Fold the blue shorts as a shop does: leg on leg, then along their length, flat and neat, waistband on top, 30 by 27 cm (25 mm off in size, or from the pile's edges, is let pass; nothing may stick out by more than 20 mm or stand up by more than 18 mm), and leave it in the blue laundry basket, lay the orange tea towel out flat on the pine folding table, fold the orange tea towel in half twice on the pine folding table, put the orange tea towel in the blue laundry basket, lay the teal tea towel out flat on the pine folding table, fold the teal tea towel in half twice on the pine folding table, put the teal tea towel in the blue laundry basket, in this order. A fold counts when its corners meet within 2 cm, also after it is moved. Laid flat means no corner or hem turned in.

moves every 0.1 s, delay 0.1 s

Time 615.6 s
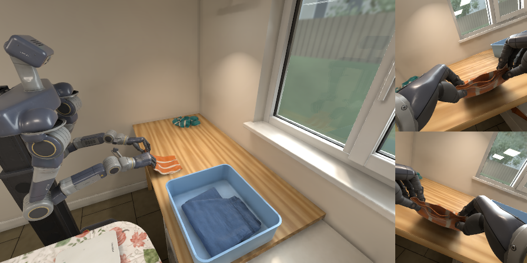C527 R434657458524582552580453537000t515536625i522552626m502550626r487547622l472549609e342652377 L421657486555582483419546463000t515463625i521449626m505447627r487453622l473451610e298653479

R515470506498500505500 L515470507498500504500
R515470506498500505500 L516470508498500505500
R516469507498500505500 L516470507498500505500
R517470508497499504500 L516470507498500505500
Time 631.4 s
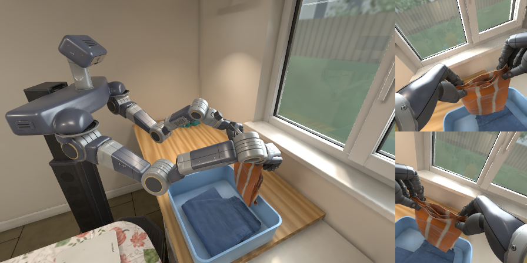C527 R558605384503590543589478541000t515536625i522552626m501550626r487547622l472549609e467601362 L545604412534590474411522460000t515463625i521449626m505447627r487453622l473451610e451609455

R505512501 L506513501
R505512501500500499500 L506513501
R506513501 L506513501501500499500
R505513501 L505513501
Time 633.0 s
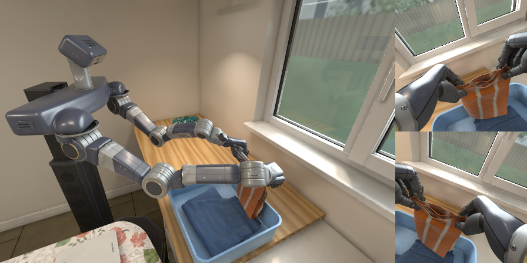C527 R564623384506590544588474540000t515536625i522552626m501550626r487547622l472549609e466606364 L550623412537590476412526460000t515463625i521449626m505447627r487453622l473451610e449616457

R498499501
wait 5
R497498502
hold
R498499501
hold
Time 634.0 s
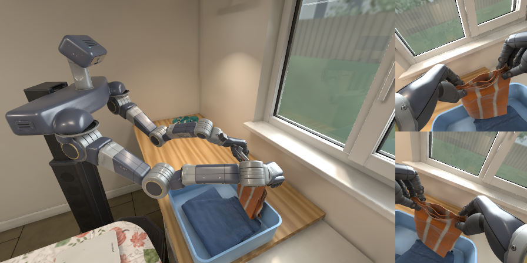C527 R563623384506590544588474540000t515536625i522552626m501550626r487547622l472549609e466607364 L550623412537590476412526460000t515463625i521449626m505447627r487453622l473451610e449616457

hold
hold
R495501500 L495502499
R491503498 L492504498
R488505496 L489505496
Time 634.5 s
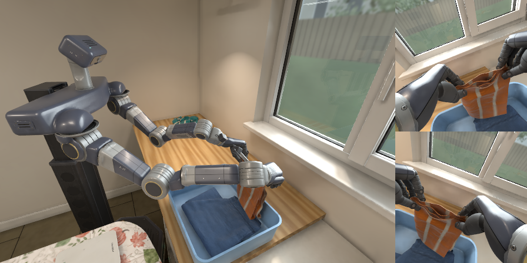C527 R562624383506590544588474540000t515536625i522552626m501550626r487547622l472549609e465609364 L549624411537590476412526460000t515463625i521449626m505447627r487453622l473451610e448618457

R487506495 L488505495
R486507495501500499500 L486507495500500499500
R485507495 L485507495
R484507495 L485508495500500499500
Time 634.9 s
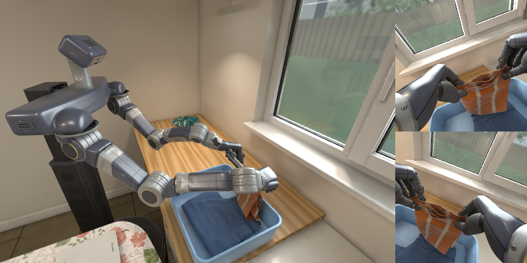C527 R556627381507589544588473540000t515536625i522552626m501550626r487547622l472549609e461617363 L543628409538589476412526460000t515463625i521449626m505447627r487453622l473451610e445622457

R484507494500500499500 L485508494
R485509494 L484509494501500499500
R486509495 L485509494
R486509495 L486510495
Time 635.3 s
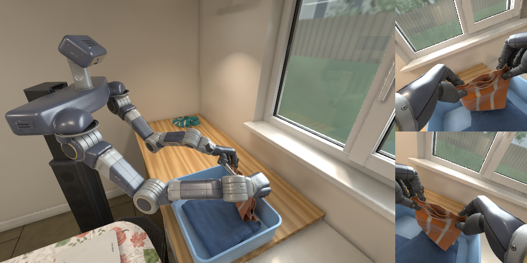C527 R550632378508589544587472540000t515536625i522552626m501550626r487547622l472549609e457624362 L537632406539589477413528460000t515463625i521449626m505447627r487453622l473451610e441627457

R487510495501500499500 L487510496
R488510496 L488509496500500499500
R489509497 L490510496
R491508497 L491508497
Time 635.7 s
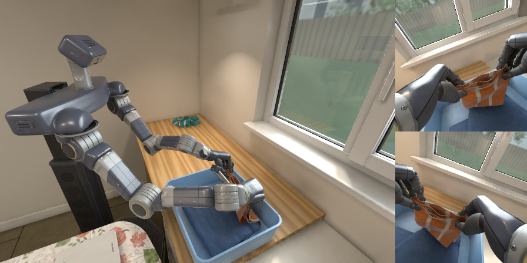C527 R545636376509589545587471540000t515536625i522552626m501550626r487547622l472549609e452629362 L533636404540589477413529460000t515463625i521449626m505447627r487453622l473451610e438631458

R492506498 L493506498
R495503499 L495503499
hold
L499500501
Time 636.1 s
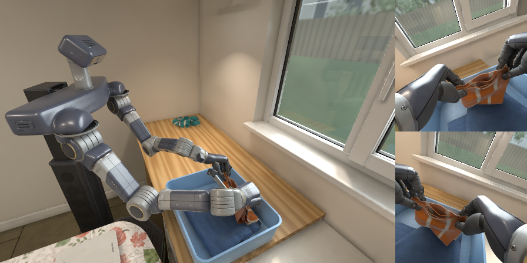C527 R544638375509589545587471540000t515536625i522552626m501550626r487547622l472549609e451631362 L531638403540589477413529460000t515463625i521449626m505447627r487453622l473451610e437632458

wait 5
R499499501
hold
R499499501500500499500
hold
